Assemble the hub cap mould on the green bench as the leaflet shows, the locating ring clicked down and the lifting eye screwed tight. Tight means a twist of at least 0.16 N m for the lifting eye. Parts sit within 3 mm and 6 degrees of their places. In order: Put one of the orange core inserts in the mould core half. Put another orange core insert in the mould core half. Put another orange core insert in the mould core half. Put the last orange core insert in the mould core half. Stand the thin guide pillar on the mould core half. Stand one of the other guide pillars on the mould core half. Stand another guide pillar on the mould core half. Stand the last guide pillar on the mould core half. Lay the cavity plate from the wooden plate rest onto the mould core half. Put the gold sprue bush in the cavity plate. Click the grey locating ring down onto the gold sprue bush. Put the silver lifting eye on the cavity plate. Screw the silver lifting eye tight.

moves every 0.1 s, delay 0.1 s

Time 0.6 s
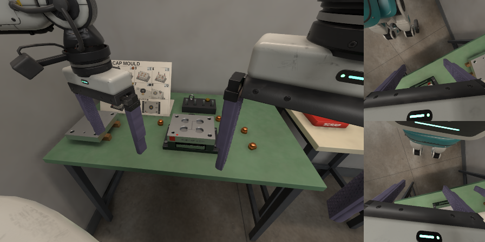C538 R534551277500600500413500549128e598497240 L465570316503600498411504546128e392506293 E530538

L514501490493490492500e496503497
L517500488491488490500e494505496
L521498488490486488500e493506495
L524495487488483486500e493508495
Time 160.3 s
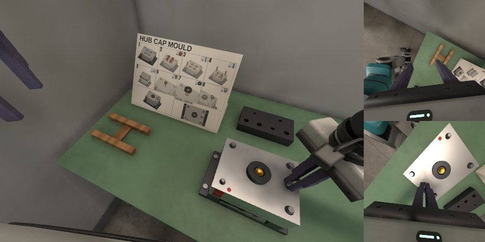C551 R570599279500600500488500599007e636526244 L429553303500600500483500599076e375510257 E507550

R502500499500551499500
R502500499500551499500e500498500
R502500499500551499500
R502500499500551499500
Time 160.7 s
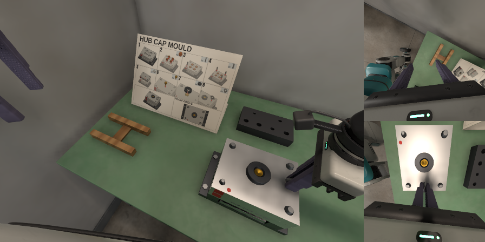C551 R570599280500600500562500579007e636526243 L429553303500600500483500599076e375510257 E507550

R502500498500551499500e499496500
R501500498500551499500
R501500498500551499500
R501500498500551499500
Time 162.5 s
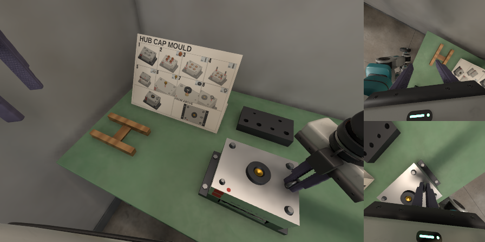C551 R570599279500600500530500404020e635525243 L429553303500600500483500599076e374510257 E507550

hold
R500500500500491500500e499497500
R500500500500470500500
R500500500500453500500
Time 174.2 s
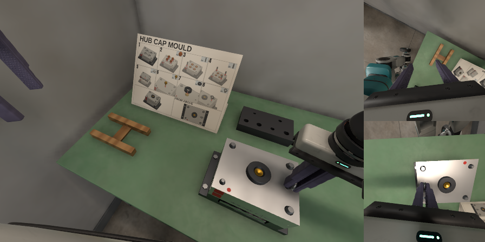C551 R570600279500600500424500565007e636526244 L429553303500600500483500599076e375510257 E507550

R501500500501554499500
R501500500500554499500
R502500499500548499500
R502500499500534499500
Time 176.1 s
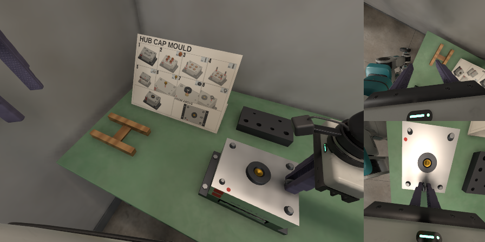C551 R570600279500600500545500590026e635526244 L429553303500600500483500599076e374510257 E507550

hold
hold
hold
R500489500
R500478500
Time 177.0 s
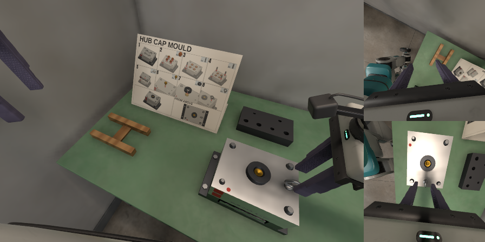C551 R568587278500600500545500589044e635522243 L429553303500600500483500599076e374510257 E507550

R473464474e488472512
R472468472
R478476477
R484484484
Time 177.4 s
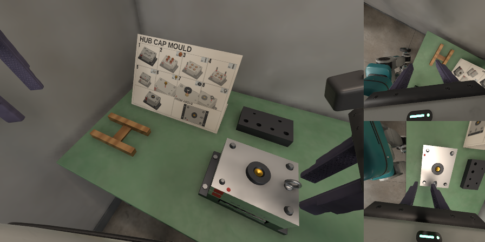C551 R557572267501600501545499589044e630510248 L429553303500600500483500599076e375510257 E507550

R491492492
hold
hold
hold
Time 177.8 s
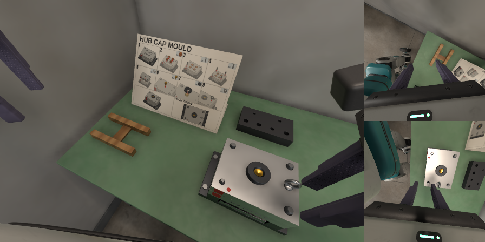C551 R554569263501600500545499589044e627506250 L429553303500600500483500599076e374510257 E507550

hold
hold
hold
hold
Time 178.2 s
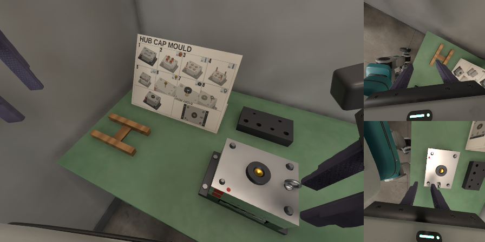C551 R554569264500600500545500589044e627506250 L429553303500600500483500599076e374510257 E507550

hold
hold
hold
hold
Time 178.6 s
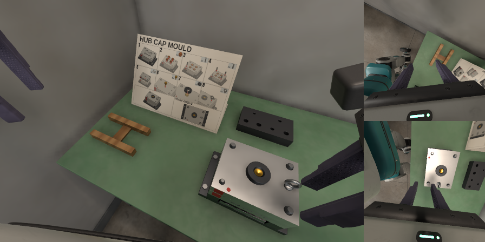C551 R554569264500600500545500589044e627506250 L429553303500600500483500599076e374510257 E507550

done
